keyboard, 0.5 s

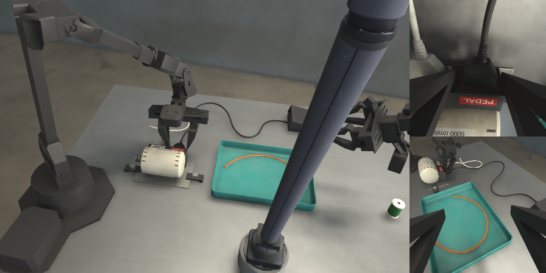R 299 469 586, -73 49 48, 55 0 84, 66. L -52 607 663, -4 96 -27, 99 0 -14, 46. Camera 1503, 2 65 76, 100 -3 0

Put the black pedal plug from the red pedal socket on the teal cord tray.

L> f2 s1 k1 x11
